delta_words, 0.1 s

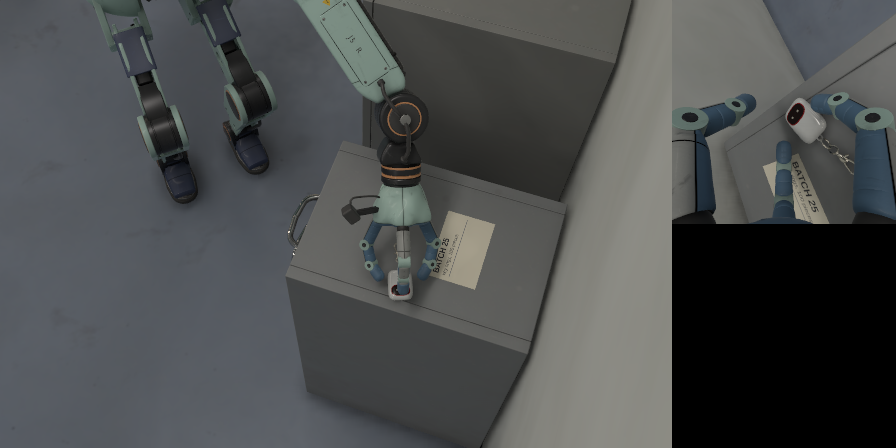R 71 1182 549, 1 71 -70, -1 70 71, 61, tips 0 -39 146, 33 19 146, -33 19 146. Camera 1846, -2 88 48, 100 3 0

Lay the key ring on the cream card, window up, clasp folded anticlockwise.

R right 1 down 13 near 6 tipaway 0 open 1t500501501i500500500m500500500
